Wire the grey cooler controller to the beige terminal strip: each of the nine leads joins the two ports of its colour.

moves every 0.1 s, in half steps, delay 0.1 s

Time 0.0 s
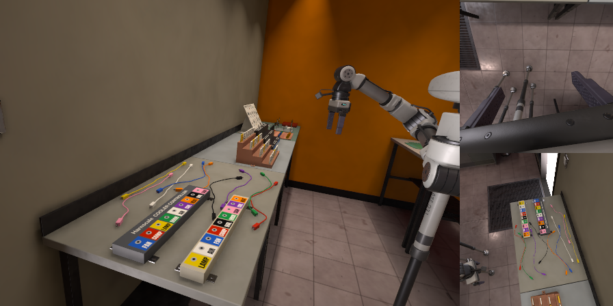C515 R611539509500600500508500600110e691521497

hold
R500494500
R500480500e500482500
R500464500e500464500
R500452500e500452500
R500452500e500452500
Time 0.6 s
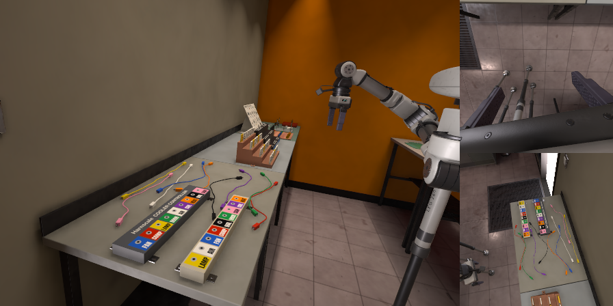C515 R611533509500600500508500600110e691515497

R500456500e500454500
R500470500e503466500
hold
hold
hold
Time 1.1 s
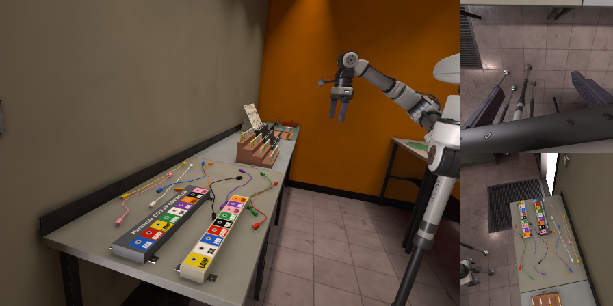C515 R611527509500600500508500600110e691508497

hold
hold
hold
B503498502
B510492505
B519485510
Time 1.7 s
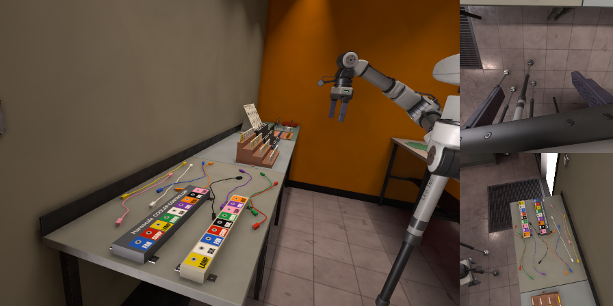C515 R610526509500600500508500600110e691508497

B528479515
B536473519
B544468522
B549464525
B554461528
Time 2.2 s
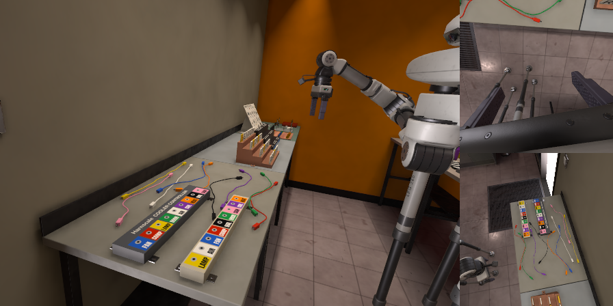C515 R589526516500600500502500600110e673508507

B557459530
B559458530
B558458530
B557458530
B554460529
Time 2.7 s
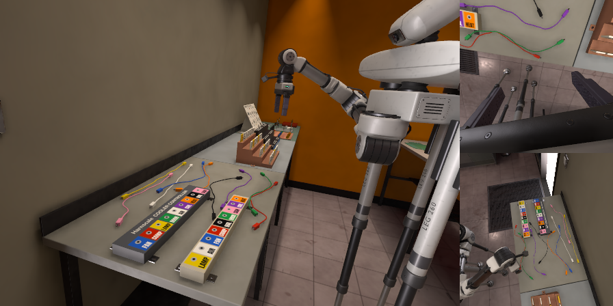C515 R550527524500600500492500600110e636508524

B550463526
B545468523
B538473520
B530478516
B521484511
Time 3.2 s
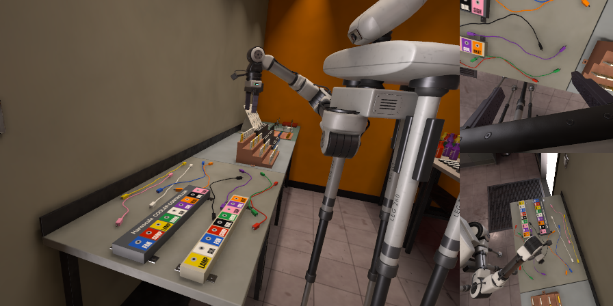C515 R519527528500600500483500599110e603508535

B513490507
hold
hold
hold
hold
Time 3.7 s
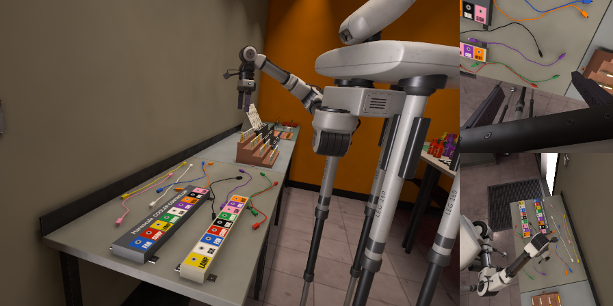C515 R514526528500600500482500598110e594508538

hold
hold
hold
R492484494497506500460e499474490
R480474488494514503460e496452482
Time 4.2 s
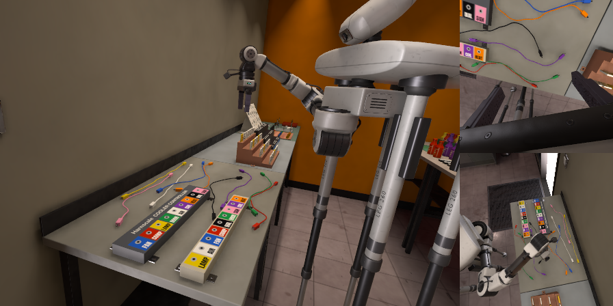C515 R514526528500600500482500598110e595508538

R465490481491526503460e486460486
R452520476489534503500e476490498
R444540473486538503460e470508507
R444546473484538504460e473512507
R448546472484538504460e474516508
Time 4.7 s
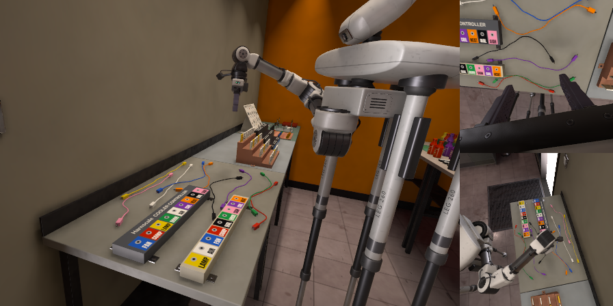C515 R503529523497600491507509599066e590502536

R448548472484538501473e473518507
R448546472483538500500
R448546475484538498500e466532511
R450546474484538498500
R448548472483538497500
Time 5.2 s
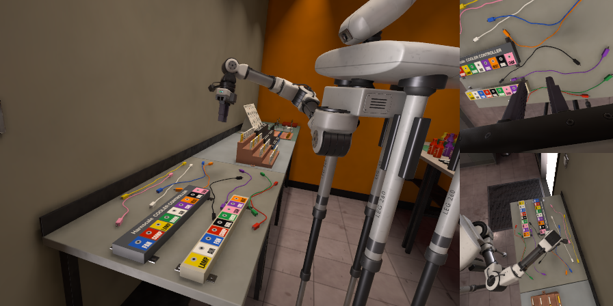C515 R490540516492598480539522589032e583507538

R448546472483538497500
R447546474483536497500
R448546475482536495500
R448546475480536494500e470520501
R448544472482536493500
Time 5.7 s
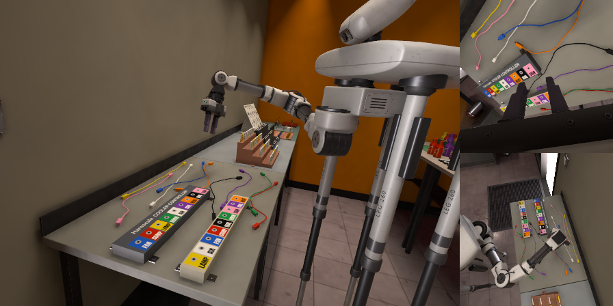C515 R477552509488594468566532568032e574514539

R448544472482536493500
R450546474480536491500
R450546474480534491500
R450546474480534491500
R448546472479534490500e465526495
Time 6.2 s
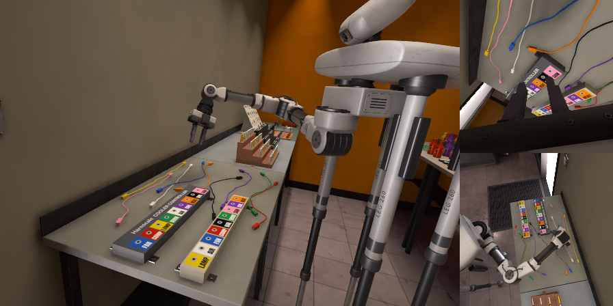C515 R464564502483589457586535538032e565521539

R447544474480534488500
R448544475480534488500
R450546474479532487500
R450546474478532485500
R448544472478532485500
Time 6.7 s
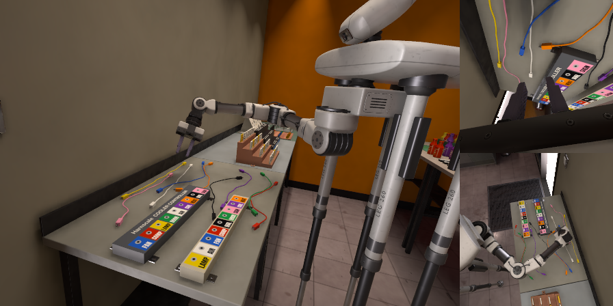C515 R451575495479582447596528506032e555528537

R448544475478530485500e461534485
R451546475478530483500e462534484
R451548475478530483500e464534482
R455552474478530483500e466536482
R462554475478526483500
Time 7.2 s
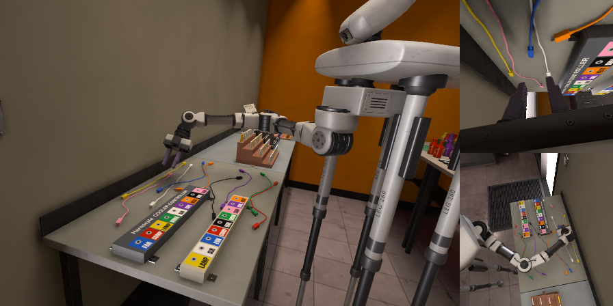C515 R439587489475574438596512476032e545537533

R474552478482520487500
R485552484489514491500
R493532493
hold
R500500500500500500500
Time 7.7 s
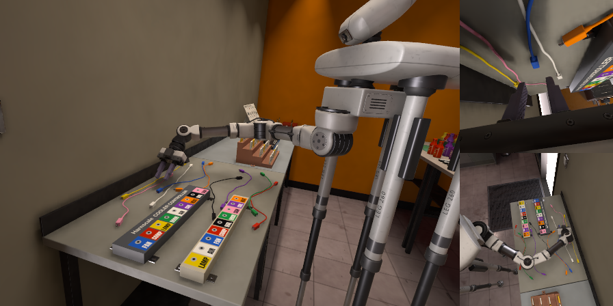C515 R434598484473570433593500462032e540546530

hold
hold
R502516493500500500489
R500532486500502500500
R499544484
R497540489500502500500
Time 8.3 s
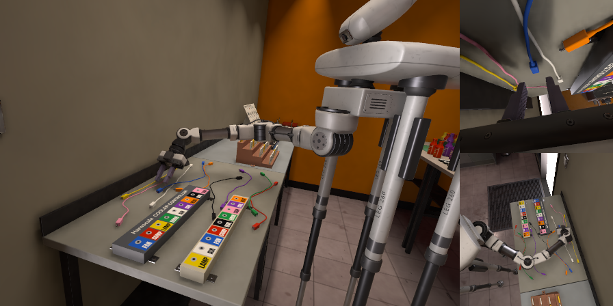C515 R434602483473569433592500462032e540548530

R497534491e494514494
R497526494e496506496
R499516496
hold
R500502500
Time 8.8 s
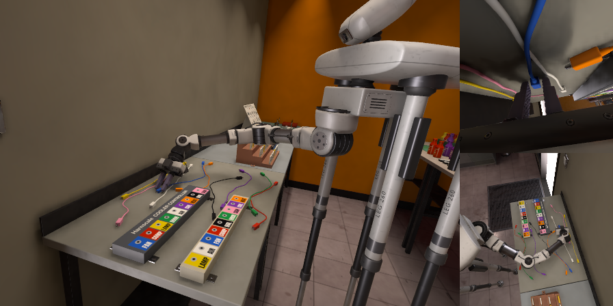C515 R434609481472569434592500461021e539552528

R499500501500500500479
hold
hold
hold
hold
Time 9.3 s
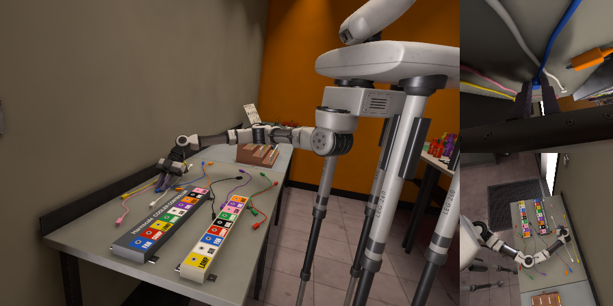C515 R433609481472569434592500461013e539552528

hold
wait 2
R501478499501500501507
R499456493503500500500
R488444473513498502500
R476448449523496503500
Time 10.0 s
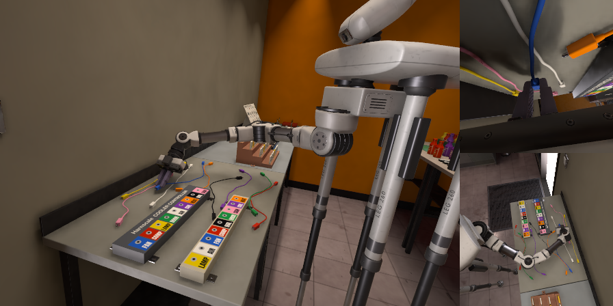C515 R433604480472570435592501461012e539549529

R465458426534496506500e451416472
R462470414538496505500e437412455
R459480409541494505500e429414438
R459486409541494505500e426420424
R458484410542492504500
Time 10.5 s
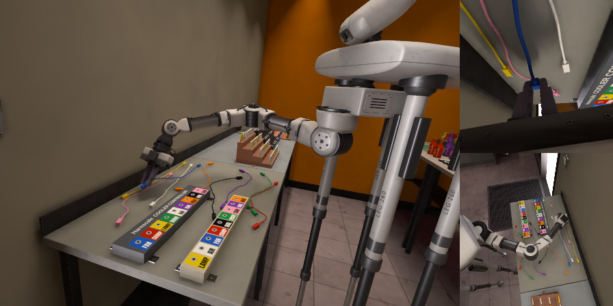C515 R424596461471586457593516468013e526531520

R461484410541492502500
R462484409541492499500
R466486410541492499500
R482484409542492498500e447458376
R503486411542492498500
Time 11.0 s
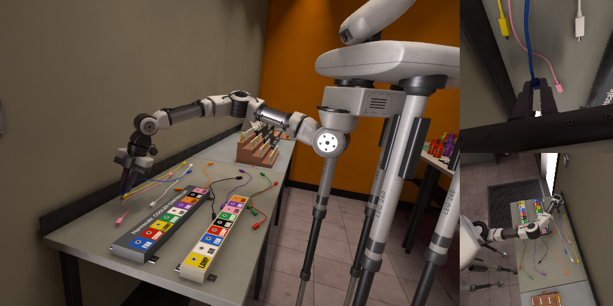C515 R415592438472595488595525483013e508517494

R527484413541490497500
R545490415541490494500
R555488416540492492500e483490411
R560488415540492492500
R560488415540492489500
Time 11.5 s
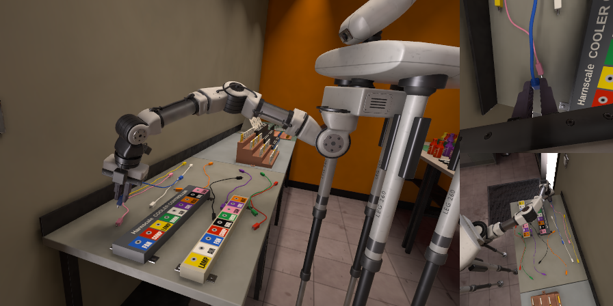C515 R424588416476595520597525499013e501510468

R557486415541490488500e489518391
R557488415540492487500
R558488416538492485500
R558486416538494485500
R555490422536494485500
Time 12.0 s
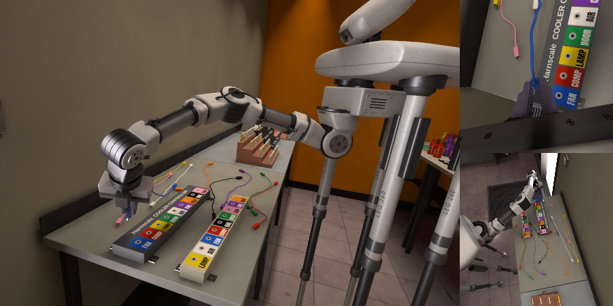C515 R438585395483585550598512513013e499514441

R543508450531494486500
R527528485526496489500
R511536514516498493500
R500532523e497508503
R498520518e494502511
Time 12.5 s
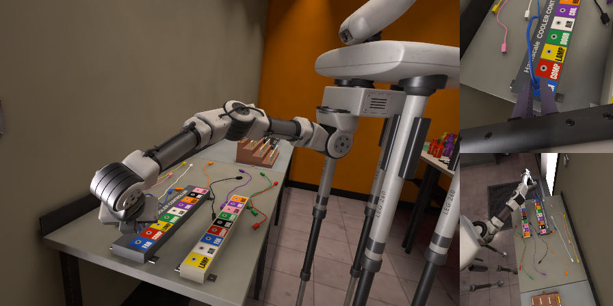C515 R446589388488573567598500518013e502523421

Re497498503
hold
hold
hold
R497508500501500499490
R496516499503500497500
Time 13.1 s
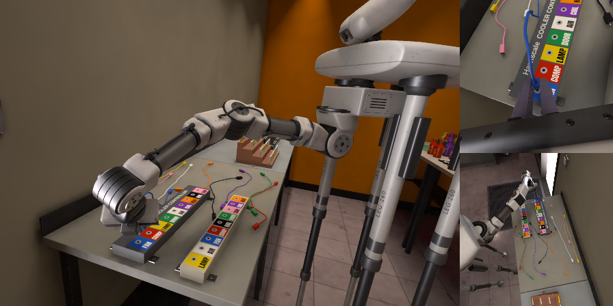C515 R446591389488574567598500517013e502523423

R494522497504500496500
R494520497
R496516499
R497512500
R500510500
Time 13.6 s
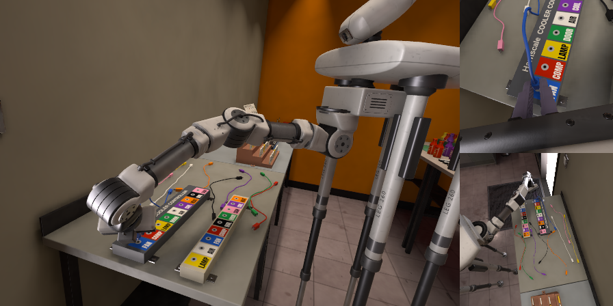C515 R445595389490572568598498517012e502528419

R500512500
R500516500
R500522500
R500530500499500499500
R500540500494500497500
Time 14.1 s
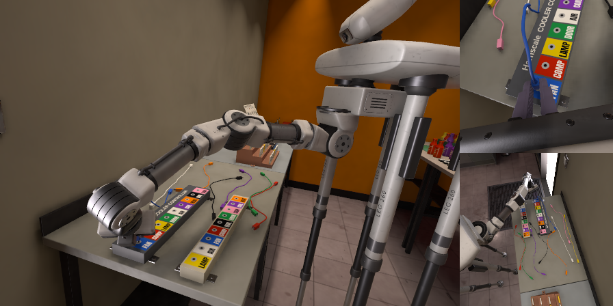C515 R445597389489572569598498517012e503529419

R499544499
R499550499492498497500
R499550499
hold
hold
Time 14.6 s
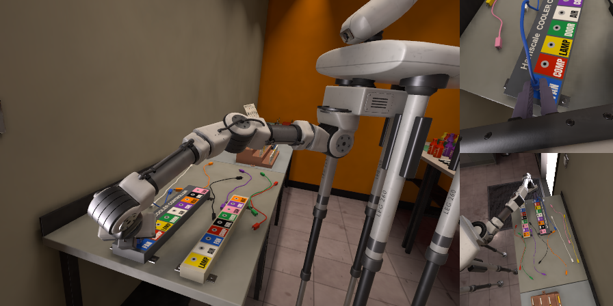C515 R445598389489572569599498517012e503531418

R499524499494498497500
R499508499497498497500
R500502500
R500498500500498497500
R500496500
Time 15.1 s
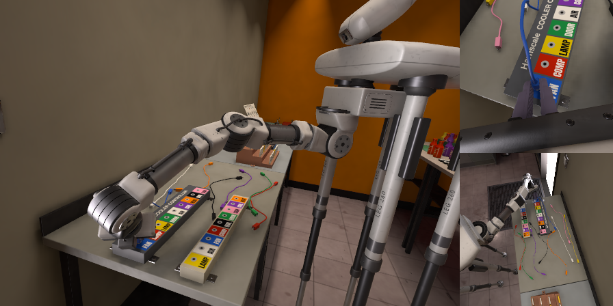C515 R445598389489572568598498517012e502530419

hold
hold
R500506500500500500500
R500512500500500500510
R500508500e502500493
R500504500499500499520
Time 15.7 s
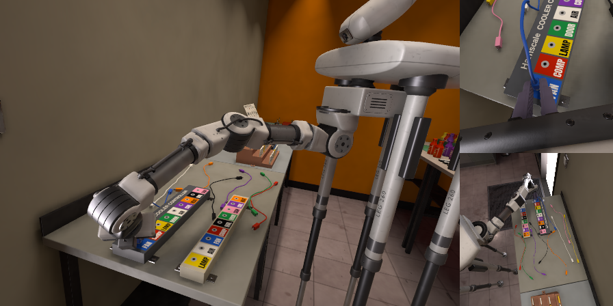C515 R445598389489572569598498518012e502531419

R500502500
hold
hold
R501496496
R502480482
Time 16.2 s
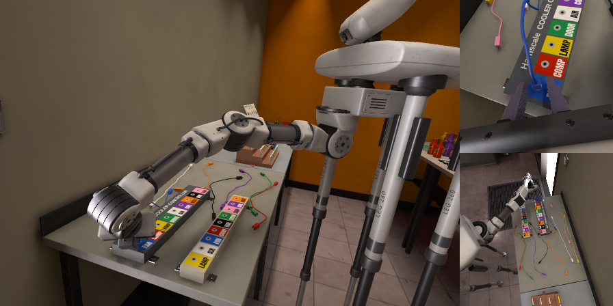C515 R445598389490572568598497518032e502530419

R505458465
R515438452501498499500
R526430452502494493500
R537444478503486486500
R544464511505478476500e492450535
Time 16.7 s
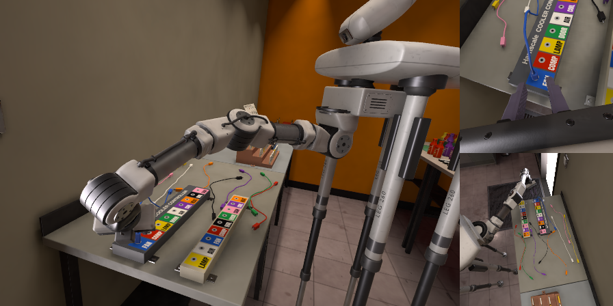C515 R448588381490572568598495519032e506527413

R545484535506472472500
R543492539505472470500
R540500542505472470500
R537502545505474468500
R536504546505474468500
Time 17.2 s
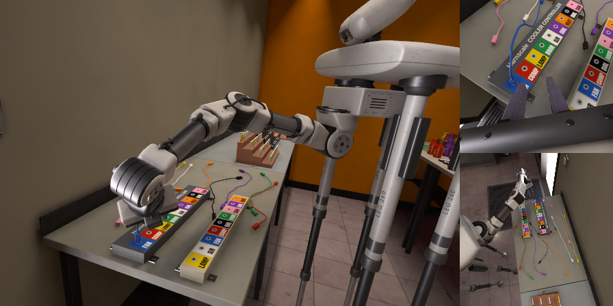C515 R458583387491571569588473540032e503516425

R535502544505474470500e493478548
R533502546505472470500e496476548
R530502549503472469500e496480548
R527504551503474469500e496486551
R523504553503474469500e496488548
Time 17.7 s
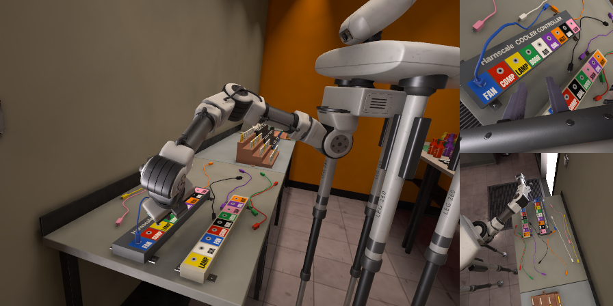C515 R467583399493570571565450557032e501511438

R520504553503474469500
R516504554503474469500
R515504555505474470500
R512504555505474470500
R509504555503474469500e505488545
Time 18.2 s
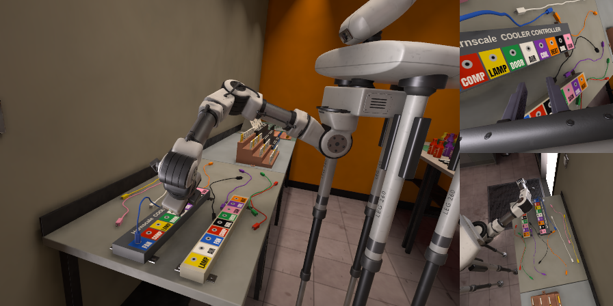C515 R472584412495570572535434567032e500509450

R505504557503474469500
R503504558503474469500
R500504558503474469500
R496504557503474469500
R493504556501474469500e509492541
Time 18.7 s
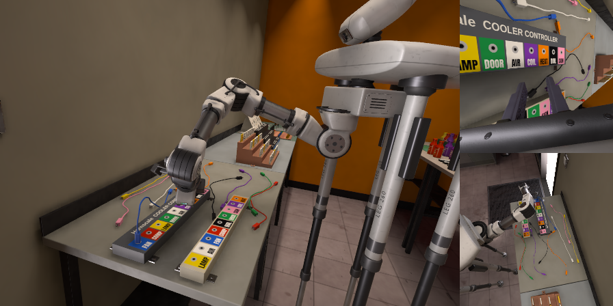C515 R473585427497568573500427569032e501507462

R490504556501474469500
R488502556503474469500
R486504555503472469500
R482506553502474468500
R478504552501474469500e508498531
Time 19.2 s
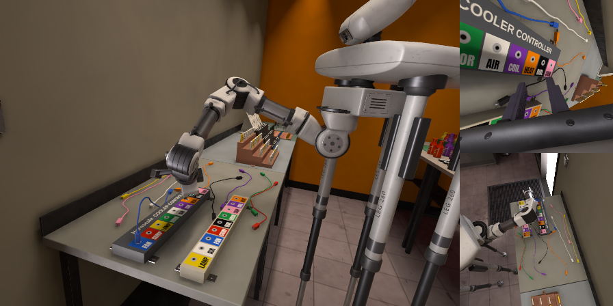C515 R471586441498568574465431563032e504506472

R475504552501474469500e508496526
R472502552501474469500
R469504549502474468500
R467504546502474468500
R465504545501474469500
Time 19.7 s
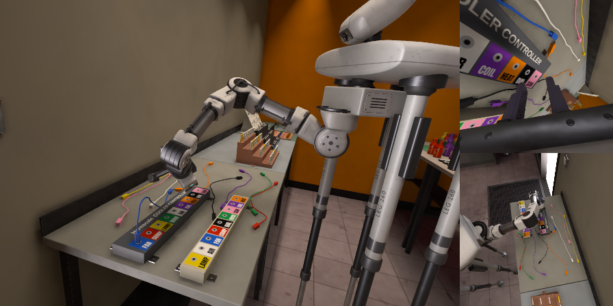C515 R464587454501567574434444551032e505506480

R464502543501474469500
R462504542501474469500e501504507
R461506540501474469500e500504503
R461506540501474469500
R462506542501474469500
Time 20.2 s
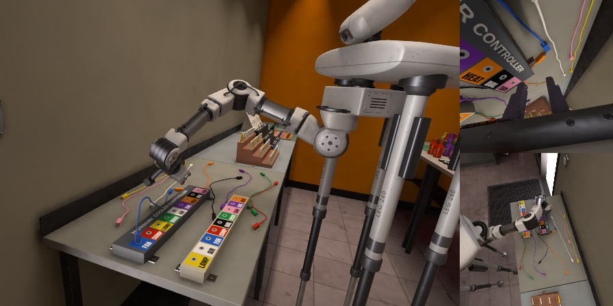C515 R455588465502566575412465533032e506508482

R464510543499474467500
R465516542499474467500
R468524539501476469500
R480536531500480475500
R491540522500486483500e494520500
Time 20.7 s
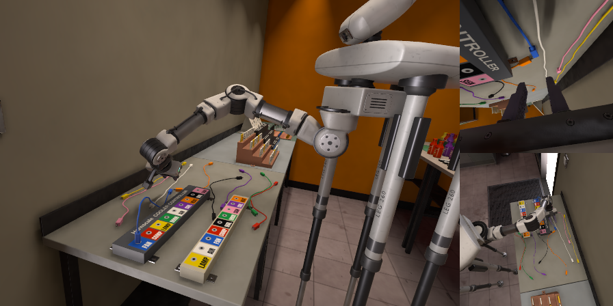C515 R446592475504565576401492512032e505513484

R497530511500492492500
hold
hold
hold
R501516507
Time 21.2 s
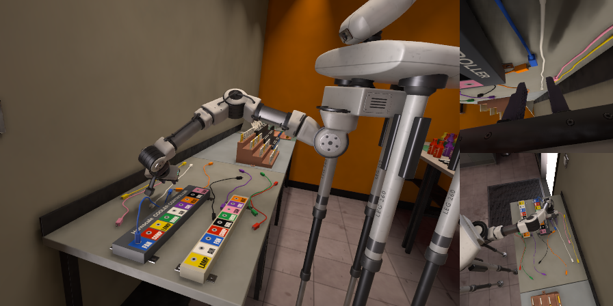C515 R444597478504564577400500505032e504516483

R501532513500498500500
R501542516
R500540511
R501532510
R501526507
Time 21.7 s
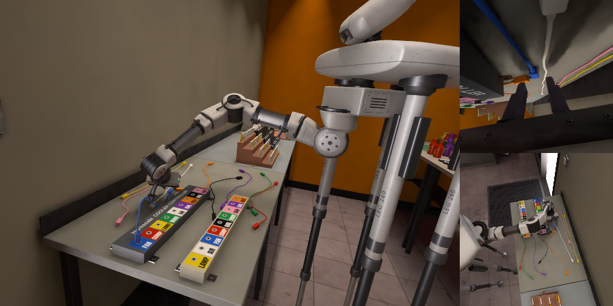C515 R445605481504564577400500505032e503520485

R500514506
R499508501
hold
hold
R500500500499500501468
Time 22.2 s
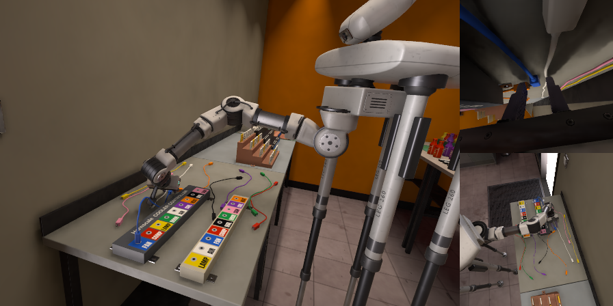C515 R444608482504564577400500505032e503523485

hold
R500500500500500500500
hold
hold
hold
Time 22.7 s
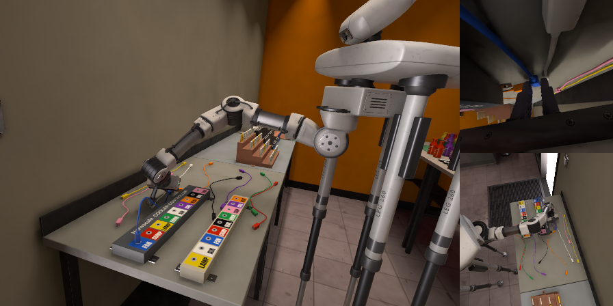C515 R444608482503564577400500505013e503523485

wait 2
R500480500500500500497e504480499
R501458499497500500500
R507438487487500501500
R516432476477500502500
R525434462469500502507
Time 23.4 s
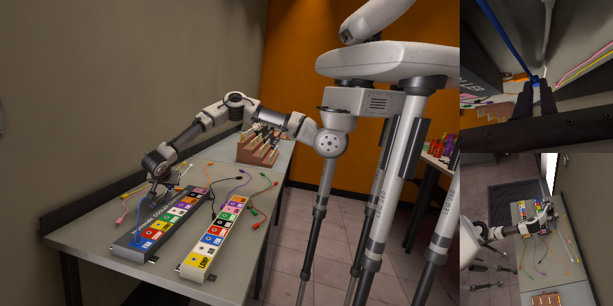C515 R445601481503567574400500504012e505517487

R529442452465500504500
R532448444462500504500e537472550
R535450441460500502500e537486553
R538456438460502502500e536490549
R541462436460502502500e535494544
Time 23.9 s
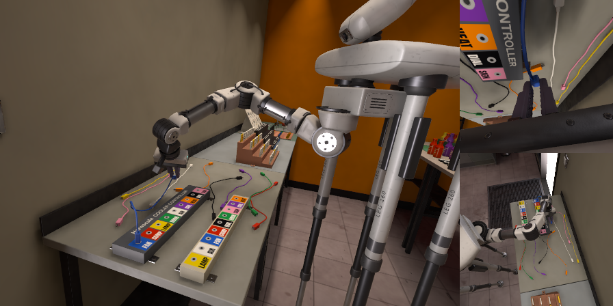C515 R452586469501586551400498504013e514507499

R544468430460500502500e527516546
R545476429460500502500e525534549
R545484426460502502500e520534541
R545490426460502502500e521528536
R548496423460500502500e519532534
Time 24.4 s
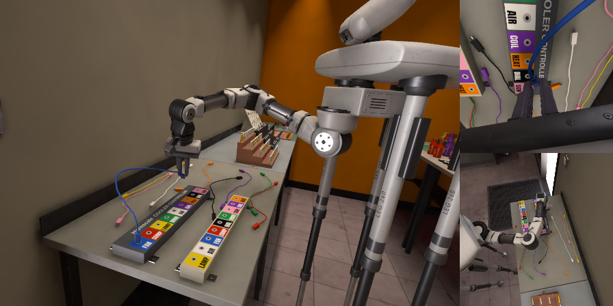C515 R463579451499598519400498506013e521511510

R548502423460500502500e518538533
R545506423460500502500e516544531
R545510423460502502500e515552530
R547512424460502502500e516554529
R547516424460500502500e515560524
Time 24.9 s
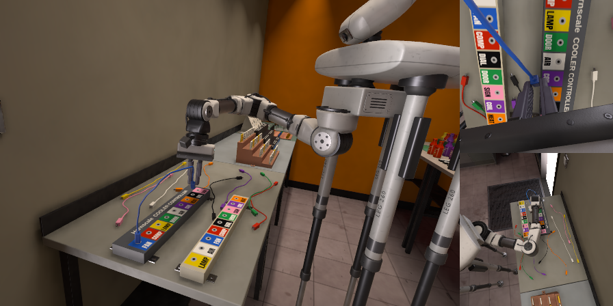C515 R475579432497599485400498507013e525520518

R545522426460500502500e516568526
R544526427460500502500
R540530429460500502500
R535534430460500502500e517588512
R524538435465500501500e511578503
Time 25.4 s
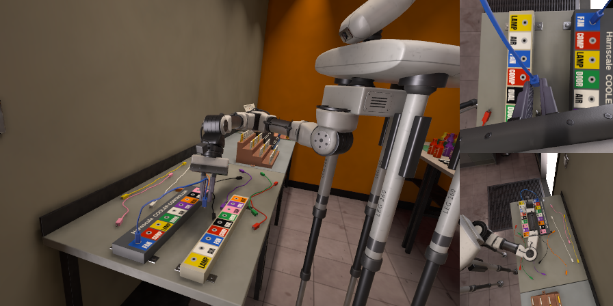C515 R487585413495588453400499508013e529538523

R512540444473500501500
R505536456483500500500
R501530469
R497518486
hold
